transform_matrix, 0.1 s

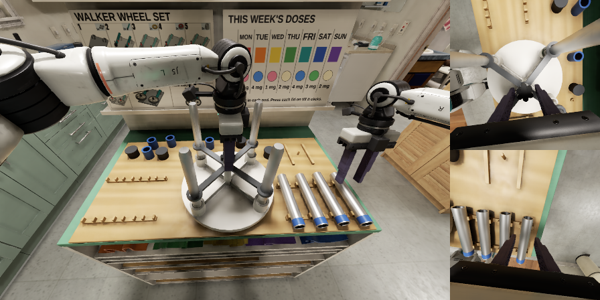R 437 -416 78, -26 0 -97, 0 -100 0, 50. L 471 -28 155, 0 0 -100, 100 1 0, 54. Base. Head -3 44. Camera 152 -4 497, 72 -3 -69, -5 -100 0
right matrix: 0.965 0.001 -0.261 0.437 0.000 -1.000 -0.004 -0.416 -0.261 0.004 -0.965 0.078; gripper: 0.050
left matrix: -0.007 1.000 0.003 0.471 1.000 0.007 0.002 -0.028 0.002 0.003 -1.000 0.155; gripper: 0.054
base: 0.000 0.000 0.000
head: -0.048 0.766

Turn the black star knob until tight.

left matrix: -0.005 1.000 0.002 0.470 1.000 0.005 0.002 -0.028 0.002 0.002 -1.000 0.155; gripper: 0.030
head: -0.050 0.763
